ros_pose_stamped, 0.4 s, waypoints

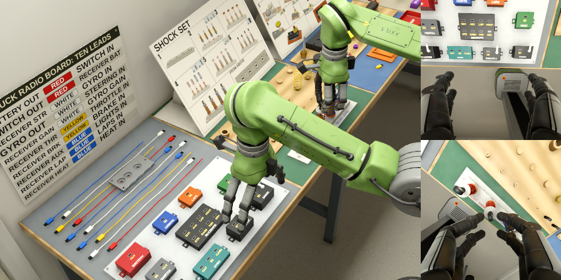R 508 -93 111, 0 0 -100, 69 -72 0, 21, tips 18 -19 147, 18 19 147, -18 18 147, -18 -19 147. L 472 311 152, 0 0 -100, 0 -100 0, 126, tips 18 74 147, 18 -74 147, -18 -74 147, -18 74 147. Base. Camera 117 815 910, 49 -54 -69, -79 -61 -8
right_pose: {position: {x: 0.5084, y: -0.0935, z: 0.1109}, orientation: {x: 0.928, y: 0.373, z: 0.000, w: 0.000}}
right_gripper: {position: 0.0212}
right_thumb: {thumb_x: 0.0181, thumb_y: -0.0186, thumb_z: 0.1466}
right_index: {index_x: 0.0184, index_y: 0.0186, index_z: 0.1467}
right_middle: {middle_x: -0.0184, middle_y: 0.0184, middle_z: 0.1467}
right_ring: {ring_x: -0.0184, ring_y: -0.0188, ring_z: 0.1469}
left_pose: {position: {x: 0.4716, y: 0.3110, z: 0.1516}, orientation: {x: 1.000, y: 0.000, z: 0.000, w: 0.001}}
left_gripper: {position: 0.1261}
left_thumb: {thumb_x: 0.0184, thumb_y: 0.0740, thumb_z: 0.1466}
left_index: {index_x: 0.0184, index_y: -0.0741, index_z: 0.1465}
left_middle: {middle_x: -0.0184, middle_y: -0.0741, middle_z: 0.1465}
left_ring: {ring_x: -0.0184, ring_y: 0.0741, ring_z: 0.1465}
base: {forward: 0.0000, left: 0.0000, turn_left: 0.000}

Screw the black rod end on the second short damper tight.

right_pose: {position: {x: 0.5086, y: -0.0936, z: 0.1102}, orientation: {x: 0.922, y: 0.387, z: 0.000, w: 0.000}}
right_gripper: {position: 0.0121}
right_thumb: {thumb_x: 0.0181, thumb_y: -0.0136, thumb_z: 0.1466}
right_index: {index_x: 0.0184, index_y: 0.0136, index_z: 0.1467}
right_middle: {middle_x: -0.0184, middle_y: 0.0134, middle_z: 0.1467}
right_ring: {ring_x: -0.0184, ring_y: -0.0128, ring_z: 0.1469}
left_pose: {position: {x: 0.4716, y: 0.3111, z: 0.1515}, orientation: {x: 1.000, y: 0.000, z: 0.001, w: 0.001}}
base: {forward: 0.0000, left: 0.0001, turn_left: 0.000}
